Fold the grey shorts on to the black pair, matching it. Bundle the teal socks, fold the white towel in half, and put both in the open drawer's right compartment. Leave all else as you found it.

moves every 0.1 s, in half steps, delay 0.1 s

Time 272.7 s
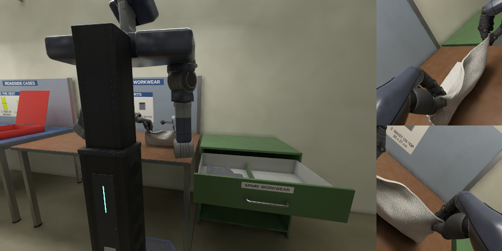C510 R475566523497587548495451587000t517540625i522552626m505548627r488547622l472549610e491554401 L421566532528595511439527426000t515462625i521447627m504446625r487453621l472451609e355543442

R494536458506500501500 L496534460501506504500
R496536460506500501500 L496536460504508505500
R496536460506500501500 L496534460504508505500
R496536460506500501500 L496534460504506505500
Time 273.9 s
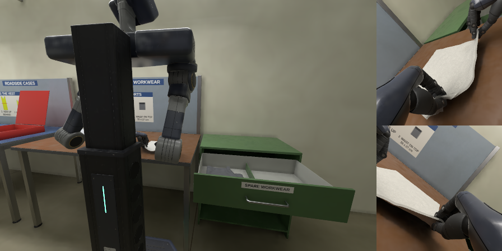C510 R471589497497580560496440580000t517540625i522552626m505548627r488547622l472549610e483543371 L417589507521597515427526437000t515462626i521447627m504447625r487453621l472451609e353544415

R497516471503500500500 L497516471e464478493
R497510484 L499508483501502502500e480486498
Le492494499
hold
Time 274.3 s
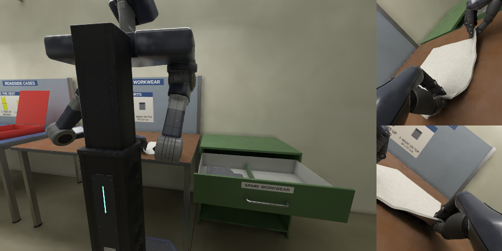C510 R471591493497579561496439579000t517540625i522552626m505548627r488547622l472549610e484542368 L416592503520597516425526439000t515462626i521447627m504447625r487453621l472451609e348541413

hold
hold
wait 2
L501498502
hold
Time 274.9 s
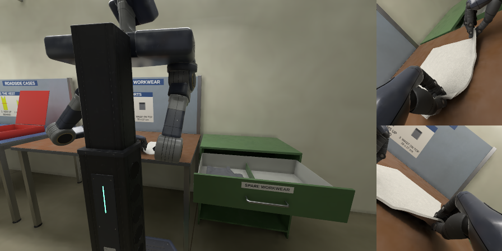C510 R471591493496579561496439579000t517540625i522552626m505548627r488547622l472549610e484542369 L416592503520597516425526439000t515462626i521447627m504447625r487453621l472451609e348541414

hold
L502500499
R502500499t503532483i497483492m500493494r499503500l500503500 Lt504465483i498520491m500507496r500496501l500497501
Rt500511494i498500499m499506498r499511501l499510501 Lt502487494i499503498m500496499r500489501l499488502
Rt499488499i499514499m499517499r499523502l499520500 Lt500509499i500488499m500488500r500477502l499482501
Rt499482500i499516500m499520500r500516500l500522500 Lt500516499i500485500m500487500r500484500l500481500
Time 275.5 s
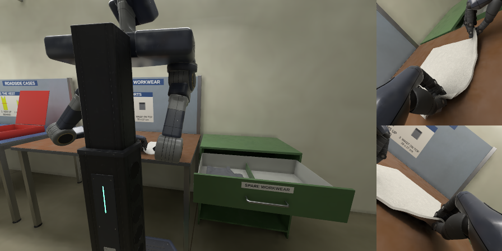C510 R471591493496579561496439579000t516542624i522556627m504552625r487554623l471555610e484542369 L417592503520597516425526439002t515461625i521445627m504443625r487446622l471443610e348541414

Rt499478501i499516499m500518500r501508499l501513499 Lt500518500i500483499m500487500r501492499l501489499
Rt499489500i500508499m500508500r501504498l501505499 Lt500510500i500492499m500493500r500495499l501494499
Rt500497500i500501499m500502500l501501499 Lt500502500i500498499m500498500l501498499
Rt500501500m500499500 Li500501500
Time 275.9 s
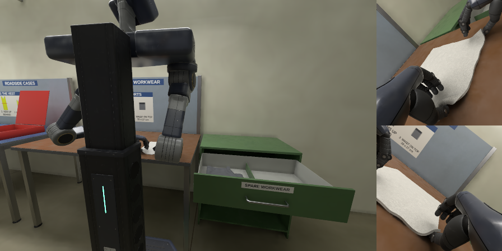C510 R471591493496579561496439579034t515522624i521571625m504571625r488568622l472572609e484542369 L417592503520597516425525439034t515478624i521429625m504429625r488431622l472428609e348541414

R500498497 L499498496i500501500
R501496494t500501500 L498500494e486490501
R499496486 L494500487e470480504
R497496477502500499500 L490500478e460470502
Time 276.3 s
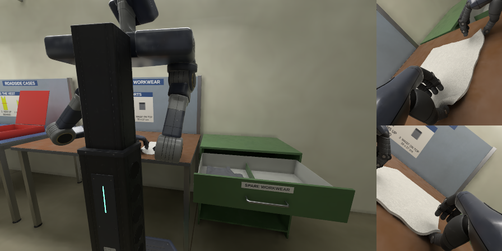C510 R471591493496579561496439579032t515523624i521570625m504570625r488570621l472572609e484542368 L416592503520597516425525439032t515477624i521430625m504430625r487429622l472428609e347540414

R496496470 L485500469e455462498
R495496465 L483498463e452456495
R497496464 L483498460e453454497
R497496464 L483498460e456452497
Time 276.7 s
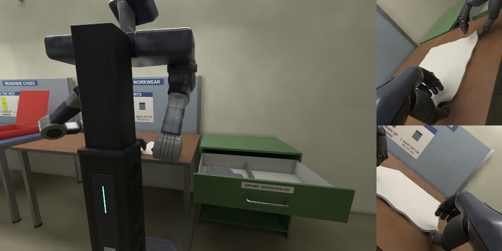C510 R470590486497579562495438579032t515523624i521570625m504570625r488570621l472572609e483537362 L412592495520597516425526439032t515477624i521430625m504430625r487429622l472428609e335530413

R495492465 L484496464e460452502
R496488470 L485490469e464454503
R499492480 L492492478e477468503
L498496491
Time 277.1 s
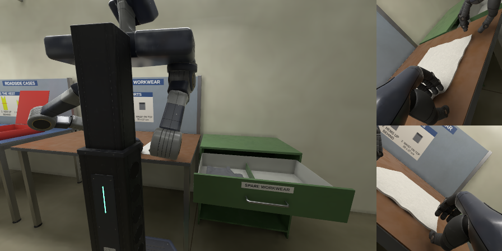C510 R469588479497579562495438579032t515523624i521570625m504570625r488570621l472572609e483533357 L409591488520597516425526439032t515477624i521430625m504430625r487429622l472428609e327520413

hold
hold
hold
hold
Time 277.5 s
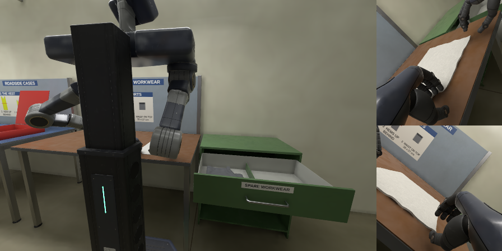C510 R469588478497579562495438579032t515523624i521570625m504570625r488570621l472572609e483533357 L409590488520597516425526439032t515477624i521430625m504430625r487429622l472428609e327520414

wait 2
Re486498499
Re477496501
R499498498t500497500i500504500m500503500r500504500l500504500e479494499 L502498499t500503500i500497500m500497500r500497500l500497500
R498484501496500501500t500490500i500510500m500510500r500511500l501508500e486492496 L502484499500496500500t500510500i500490500m500489500r500490500l501492500e506504485
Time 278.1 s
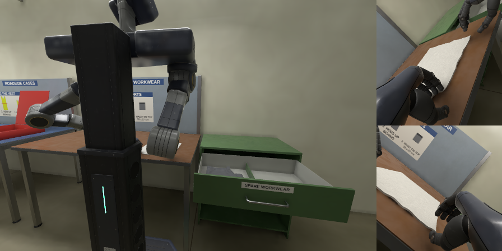C510 R469588479497579562495438579032t515523624i521570625m504570625r488570621l472572609e481532357 L409591488520597516425525439032t515477624i521430625m504430625r487429622l472428609e327520414

R500466503487500500500e492492494 L503466500498492501500m500490500e505504481
R499456508480500501500i500506500l500506500 L505456506497486505500l500494500e501500492
R497454515477498501500 L506454513495480507500l499496500e503504500
R501464533474500500500e487526531 L508462529495476507500e519528505
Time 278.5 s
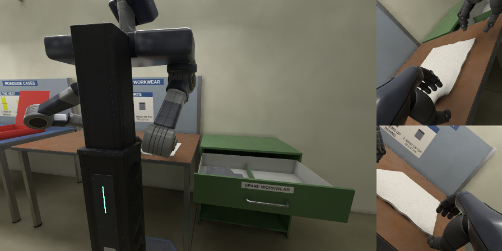C510 R468582479497584554496446584050t515514624i521579625m504580625r488580621l473581609e478531356 L409584488518597516429524434050t515486624i521420625m504420625r487420622l473420609e328521411

R502478550474502500500e487546557 L508476545494474505500l500499500e534550516
R505486566476504499500e491562584 L512482560492474506500e538554541
R503490577476502499500e509570609 L514486571492474506500e536550566
R504494581474502500500e538570626 L517490574492474506500e547550570
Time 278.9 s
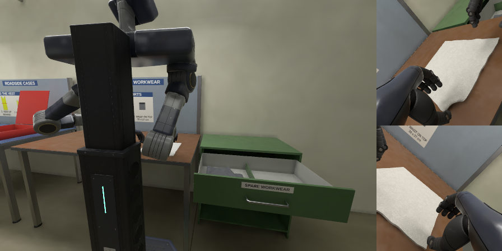C510 R468577489498593538497462593052t515514624i521580625m504580625r488581621l473582609e475540369 L410578498510599513442517421052t515487624i521420625m504420625r487419622l472417609e334529416

R505496579474502500500 L515494573492474506500e560552562
R505502573476502499500 L516500567492474506500e565548555
R507510569477502498500 L515506563491474505500
R506518567479504499500 L512514560493476503500
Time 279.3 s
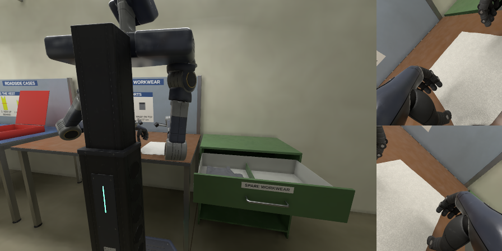C510 R469577507499598519498481598052t515514624i521580625m504580625r488581621l473582609e490553399 L413577514504600508458509410052t515487624i521420625m504420625r487419622l473417609e346540431

R503522567477504501500 L511522558493476503500
R500518557483502501500 L509520549494480502500
R500512541488502502500 L508514535497486503500
R501506520 L501506517498492501500
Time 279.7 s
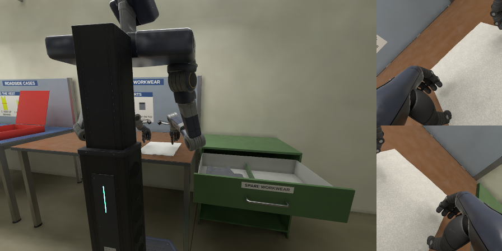C510 R470582520500600503500497600052t515514624i521580625m504580625r488581621l473582609e509550427 L416582526501600501475501403052t515487624i521420625m504420625r487419622l473417609e356543443

R501500504500500500500 L500500503
hold
hold
R502506499500502500500 L502506499
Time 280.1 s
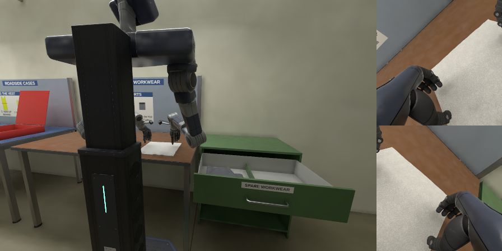C510 R470583523499600500501500600052t515514624i521580625m504580625r488581621l473582609e510549431 L416582529500600500478500402052t515487624i521420625m504420625r487419622l473417609e357543446

R504516499 L503516500501498502500
R507524499500504500500 L501524502501496502500
R509528498502506499500 L503528500500496500500
R505530496 L502530499500496500500e505504496
